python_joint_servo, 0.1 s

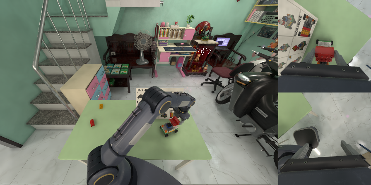R joints 10 -17 -27 115 -25 70 -24, 221 -441 1014, 0 1 -100, -10 -99 -1, 110. L joints -39 65 -14 66 -5 60 -10, 527 -82 860, 0 0 -100, -69 -72 0, 65. Torso joints 486. Base. Camera 48 32 1506, 67 30 -68, 40 -91 0
right.servo_j([0.172, -0.292, -0.464, 2.004, -0.431, 1.213, -0.414])
right.gripper.move(0.110)
left.servo_j([-0.674, 1.134, -0.252, 1.148, -0.079, 1.054, -0.177])
left.gripper.move(0.065)
torso.move(0.486)
base.move(0.000, 0.000, 0.000)

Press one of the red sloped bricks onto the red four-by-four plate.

left.servo_j([-0.673, 1.137, -0.252, 1.145, -0.079, 1.056, -0.178])
left.gripper.move(0.078)
